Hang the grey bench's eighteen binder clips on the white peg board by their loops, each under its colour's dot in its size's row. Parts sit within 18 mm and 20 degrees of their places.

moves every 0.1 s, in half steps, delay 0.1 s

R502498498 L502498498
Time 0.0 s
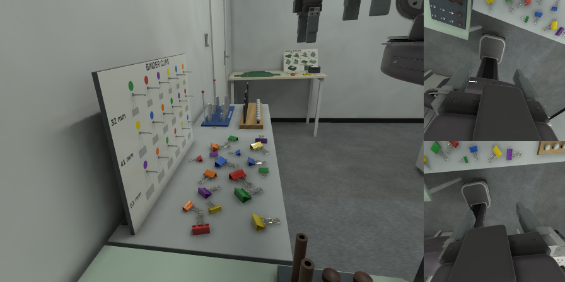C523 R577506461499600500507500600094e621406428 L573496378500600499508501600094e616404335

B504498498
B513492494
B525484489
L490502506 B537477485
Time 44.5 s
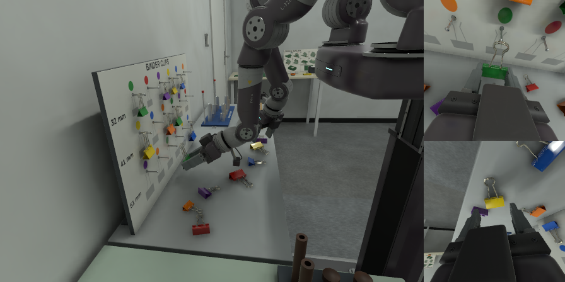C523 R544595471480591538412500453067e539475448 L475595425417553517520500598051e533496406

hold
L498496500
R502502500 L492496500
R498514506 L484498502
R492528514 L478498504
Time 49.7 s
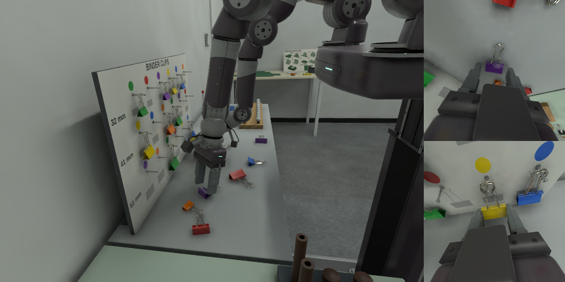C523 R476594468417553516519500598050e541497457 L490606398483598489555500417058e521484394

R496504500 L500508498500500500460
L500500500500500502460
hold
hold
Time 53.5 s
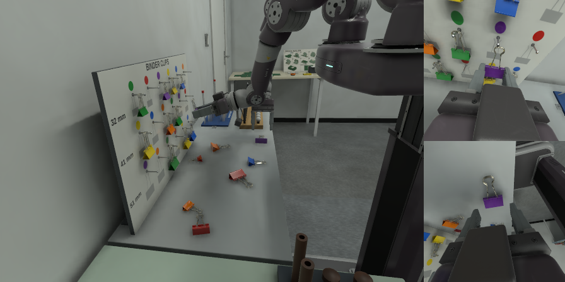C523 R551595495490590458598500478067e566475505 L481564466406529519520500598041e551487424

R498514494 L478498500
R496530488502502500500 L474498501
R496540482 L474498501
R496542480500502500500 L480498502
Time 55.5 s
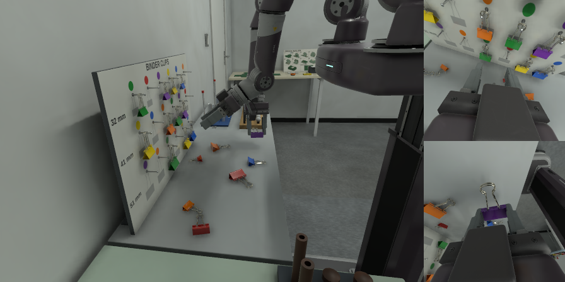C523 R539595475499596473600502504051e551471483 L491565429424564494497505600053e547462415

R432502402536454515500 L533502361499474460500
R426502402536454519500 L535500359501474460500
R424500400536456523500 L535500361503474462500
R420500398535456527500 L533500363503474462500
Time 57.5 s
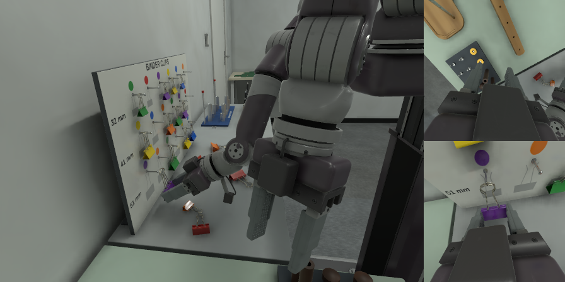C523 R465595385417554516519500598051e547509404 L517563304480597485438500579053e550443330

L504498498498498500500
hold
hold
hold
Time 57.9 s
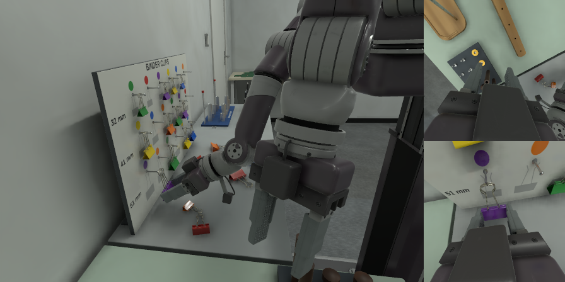C523 R465595385417554516519500598051e547510404 L517563303480597484438500578053e549443329

hold
hold
L502498502
R504498504 L502498504
L502498506
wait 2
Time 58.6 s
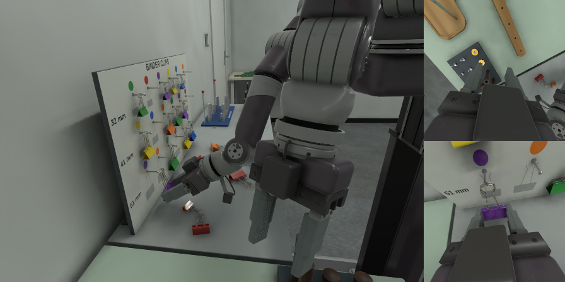C523 R465595386417554516519500598051e547509404 L517564304480597484438500578053e549443330

hold
R498494500500500502500
R494492500
R490494502
R486498504
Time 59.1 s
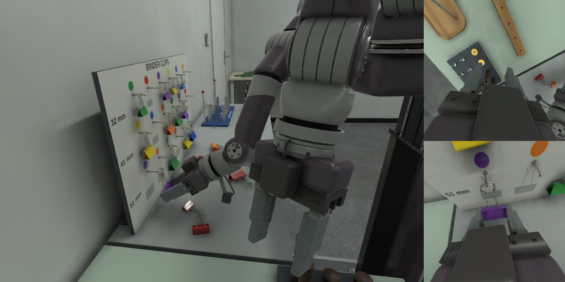C523 R464594386417553516519500598051e546510404 L517564304480597484438500578053e549443330

R482498506
R482498506
R486502504
R490506502500500500513
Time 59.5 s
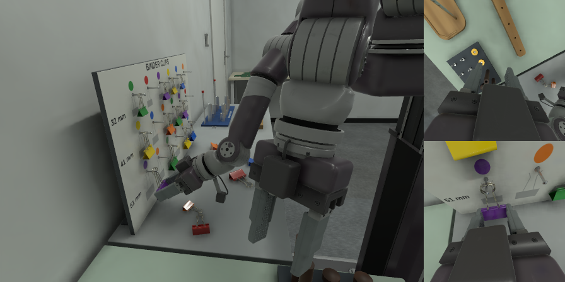C523 R460594386417553516519500598051e546513406 L517564304480597484438500578053e549443330

R496504504
hold
hold
R504498500
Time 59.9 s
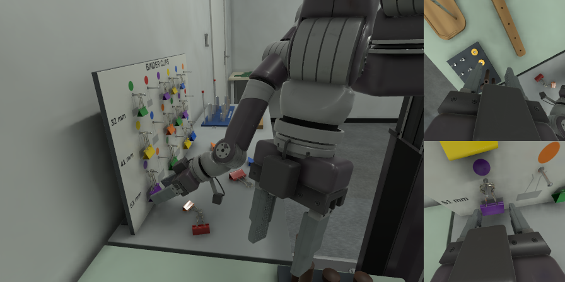C523 R459595387417553516519500598064e546515406 L517564304480597484438500578053e549443330

R518496496498498500500
R536494495500494500500
R554490495506490496500
R566492497512484492504
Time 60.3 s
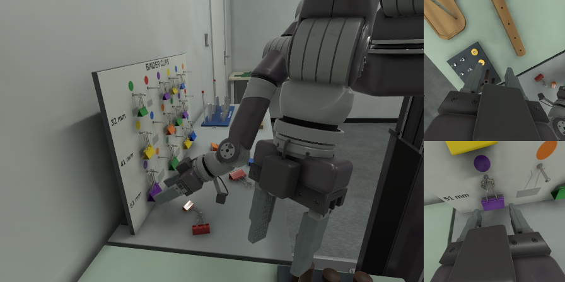C523 R463595386417553514516499599064e546508404 L517564304480597484438500578053e549443330

R562494507520474486500
R554498519526462479500
R550502523527450475500 L502496502
R552504523523440470500
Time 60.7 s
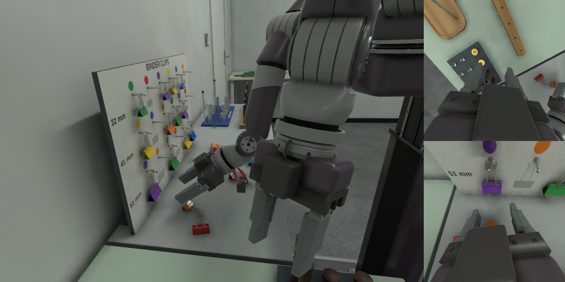C523 R476594387421561504492483598068e545495405 L517564304480597484438500578053e549443330

R554504523519434468500
R555504525519434468500
R557504527519434468500
R557502527523436470500
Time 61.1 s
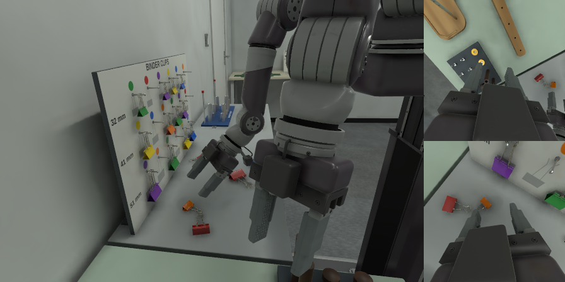C523 R486595392440578481445477580068e541484416 L517563304480597484438500578053e549443330

R557502529527436473500
R555502533531436473500
R553500537539440477500
R553500541544442479500
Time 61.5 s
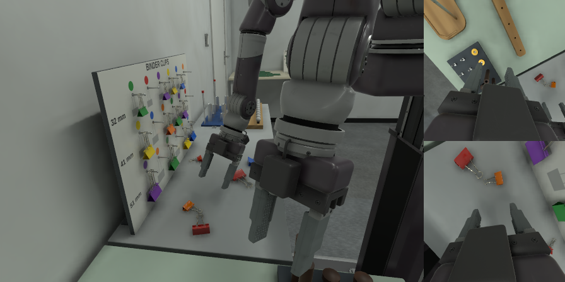C523 R498596398467592477412478541068e538477421 L517563304480597484438500578053e549443330

R551498539546442481500
R551498541550444483500
R549498543554444487500
R547496545554444489500
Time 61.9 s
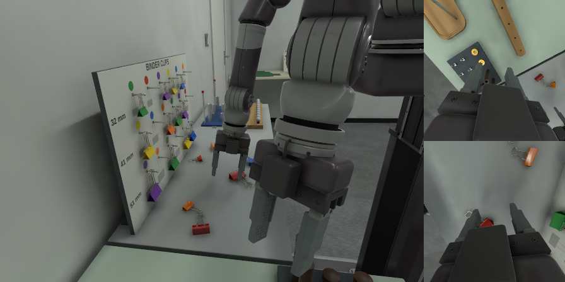C523 R508596406484599501401484495068e542474417 L517563304480597484438500578053e549443330

R541494543552448495500
R535494539550452499500e533512461
R525494529538462501500e527512467
R516496518524476503500e518510478
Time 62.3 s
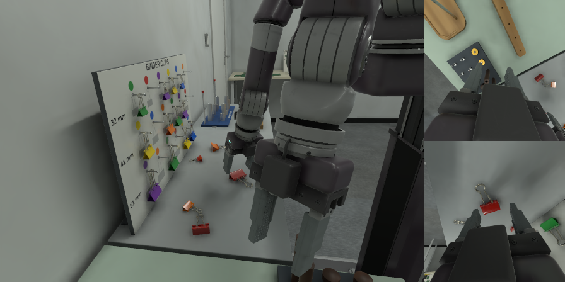C523 R517595414482593531410497456068e548476410 L517563304480597484438500578053e549443330

R508498510512488502500e510506488
R504498504
hold
hold
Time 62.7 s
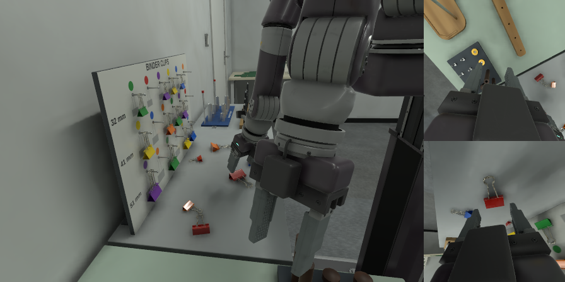C523 R518595416479591536414500449068e549477409 L517563304480597484438500578053e549443330

hold
R500514506
R496532512
R492542518
R492544520
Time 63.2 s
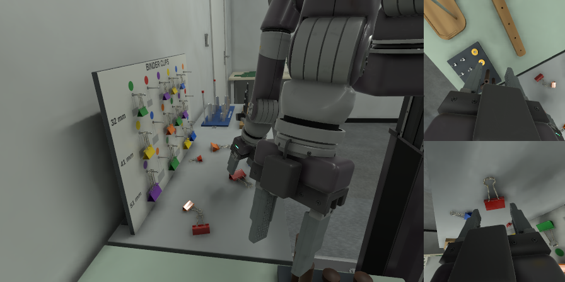C523 R517601418479591536414500450068e548483410 L517563304480597484438500578053e549443330

R494534516
R496520508500498500460
R500508502500498500460
R502502502500500502460
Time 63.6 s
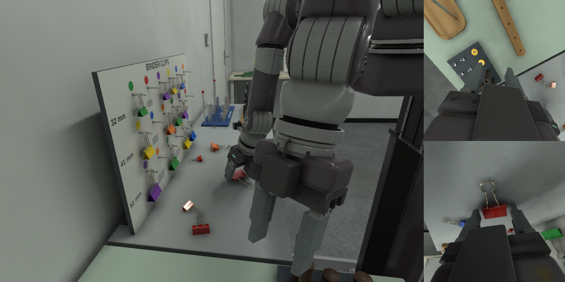C523 R515606420479591536414501449068e546488411 L517563304480597484438500578053e549443330

hold
R500496500500500500460
R502498500500500500490
R502496502500500500490 L500500504502498500495
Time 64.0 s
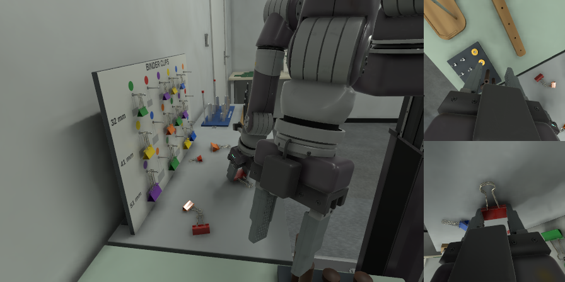C523 R515606420479591537414500449050e547488411 L517563304480597484438500578053e549443330

R502480502500500500490 L496504516506488502500
R502462502498502500500 L487512536514472502500
R500448506494510500500 L475524567524450501500
R496444508488522500500 L460534593532432501500
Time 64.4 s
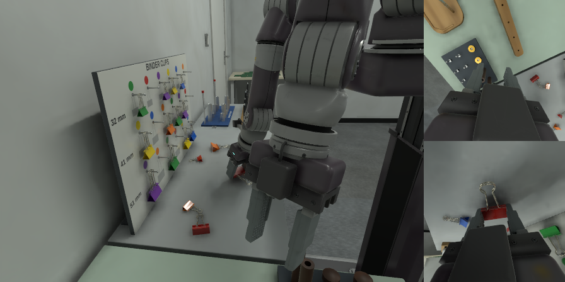C523 R516601420479591536413499450050e546481412 L515566309482598488426494568048e544445331

R490462514478540500500 L452540609534424499500
R484484518466554501500 L447542617530422497500
R478498520456564505500 L445542619526424497500
R474502521450568507500 L445542621522424496500
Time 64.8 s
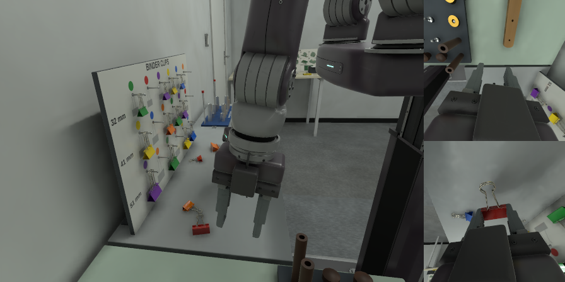C523 R512595423487597522402491481050e541473422 L505575331487599501402487516048e530452340

R472500519450566513500 L447542617520426496500
R470500519452566517500 L445544617520424496500
R468500519456564521500 L445542617518424498500
R466498521457564523500 L445540615518424500500
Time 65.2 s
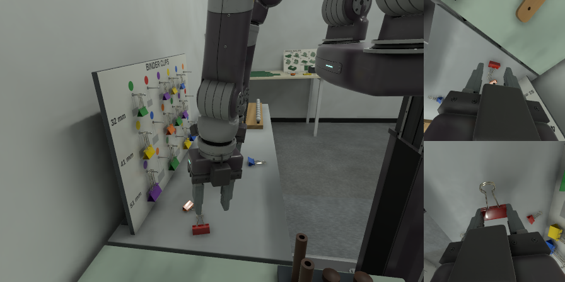C523 R505595427481598494407484534050e538473437 L493585356489599507409493460048e518462356

R465496525459566527500 L446540611516426502500
R463496527463566529500 L450536601516432502500
R461496529469566533500e514532520 L462526577512448502500
R461496529473564533500 L475514547508468504500
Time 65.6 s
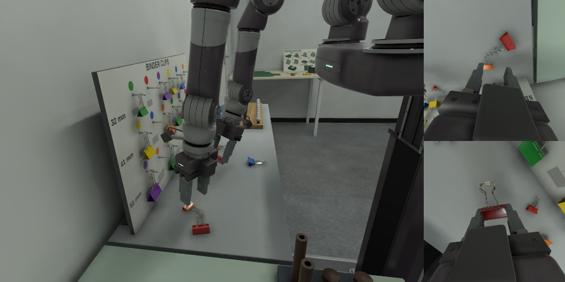C523 R497595432455588482439485577050e541478445 L483594378485598510440499420048e513471370

R463496533477564538500 L485506524504484504500
R465496533481564538500
R459496535481564540500
R455496535483560540500
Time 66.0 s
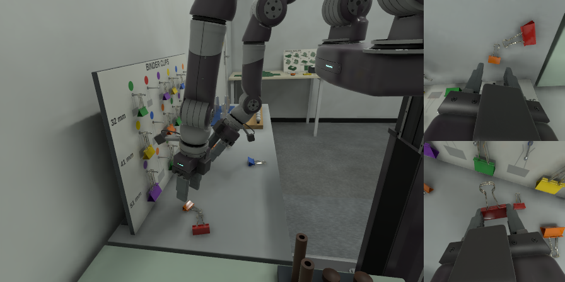C523 R489594440428570497486490598050e544487443 L480595382482598510449500414048e513473372

R457498531487548532500
R462500521489534524500
R472502511494518512500
R482500504498506504500
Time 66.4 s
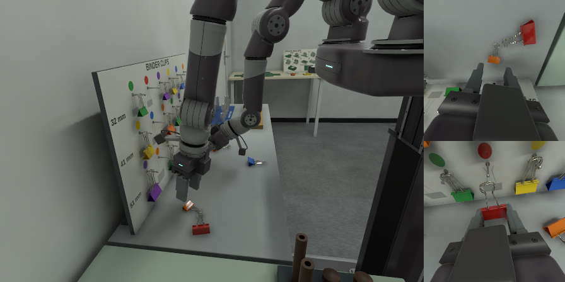C523 R480594447417554516519500598050e544496440 L480595382482598510449500414048e513473372

hold
R500500498
hold
hold
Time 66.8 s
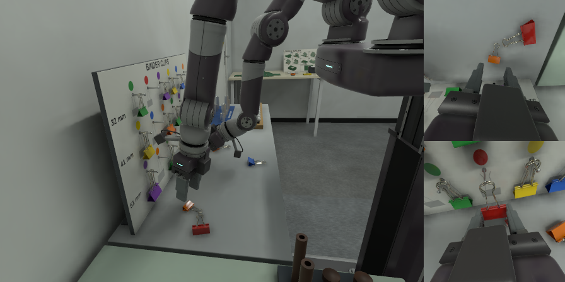C523 R478594447417553517520500598050e543496440 L480595382482598510449500414048e513473372

hold
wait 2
R502498498
hold
L502498498
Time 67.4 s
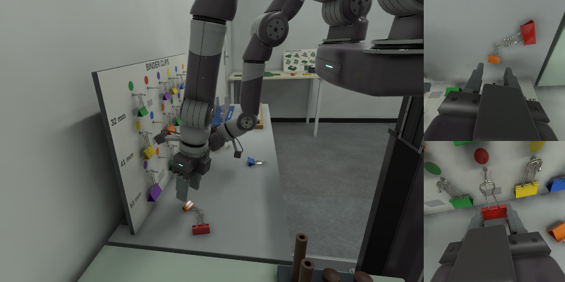C523 R478595446417553517520500598050e543496439 L480595382482598510449500414048e513473372

hold
hold
hold
R496498500
R490498500 L504502500
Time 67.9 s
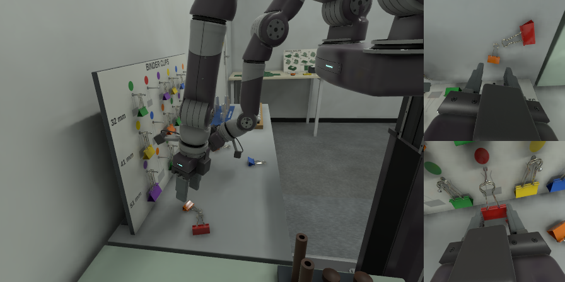C523 R477595446417553517520500598050e543497439 L480595382482598510449500414048e513473372

R484498502 L504516502
R480498504 L504532504500498500500
R480498506 L502544504
R480498506 L496546504
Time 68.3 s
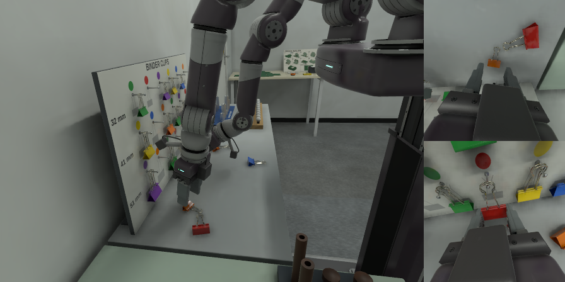C523 R473595447417553517520500598050e542497440 L480602382482598510450500414048e513479372

R484502504 L496536504
R490508502500500500513 L498522504502500500460
L500508502500500500460
L502500500500500502463
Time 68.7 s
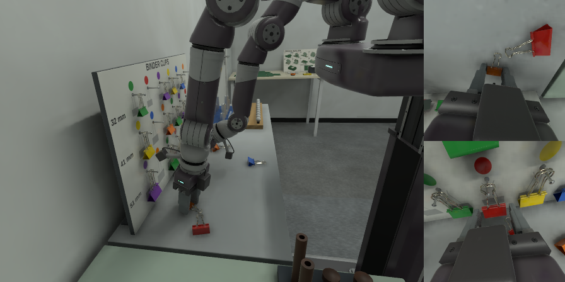C523 R470596447417553517520500598063e541499441 L479607383483598511450500414032e511485373

hold
R504498500 L502496500
R516496498 L502482500
R534494497500498500500 L502460502498500500500
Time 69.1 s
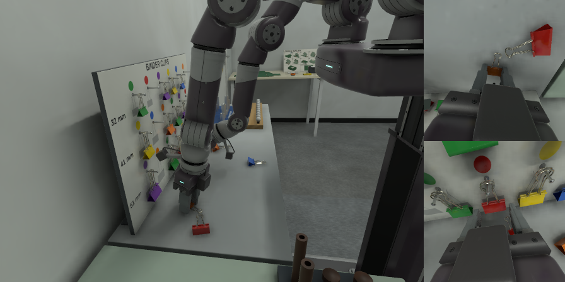C523 R471596447417553517520500598063e542499441 L479606383482598511450500414032e512484373

R560492503502502494500 L508436510492508502500
R580488518502508486500 L515420524484520504500
R587486548503520476500 L527418547472536509500
R588486576503530466500 L535422567460550513500
